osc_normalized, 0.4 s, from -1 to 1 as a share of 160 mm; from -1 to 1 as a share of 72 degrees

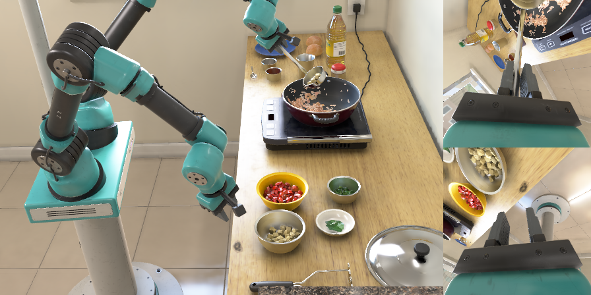R 502 -465 180, 25 24 -94, -67 -66 -34, 32. L 713 152 357, 38 51 -77, -70 -38 -60, 15. Camera 535 -1554 1098, -2 83 -55, 100 -2 -8

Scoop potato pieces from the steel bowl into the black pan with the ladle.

[0.000, 0.000, 0.000, 0.000, 0.000, 0.000, 0.31, -0.076, 0.199, -0.222, -0.029, -0.224, 0.099, 1.00]
